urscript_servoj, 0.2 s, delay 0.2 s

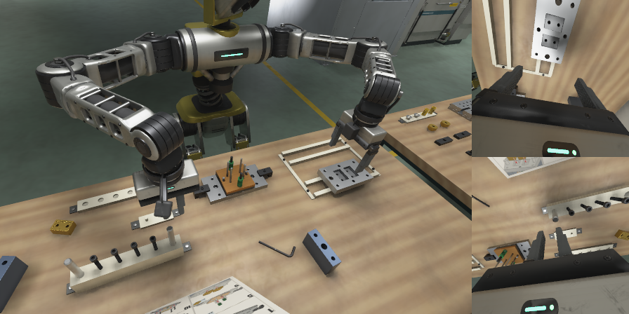R joints 101 51 -96 83 -83 94 -147, 503 -305 164, 0 1 -100, -3 -100 -1, 23. L joints 98 40 -91 87 96 -94 -45, 500 200 158, 0 0 -100, 100 -3 0, 104. Torso joints 408. Base. Camera 813 -338 627, -62 35 -70, 42 90 8
servoj([1.7696, 0.8894, -1.6701, 1.4491, -1.4476, 1.6403, -2.5581]) # right
rq_move(202) # right
servoj([1.7029, 0.6941, -1.5871, 1.5125, 1.6678, -1.6412, -0.7838]) # left
rq_move(14) # left
set_torso([0.408])
set_base([0.000, 0.000, 0.0000])

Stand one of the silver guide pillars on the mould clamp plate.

servoj([1.7260, 0.8814, -1.6820, 1.3835, -1.4769, 1.5962, -2.6191]) # right
set_base([0.000, 0.000, 0.0001])
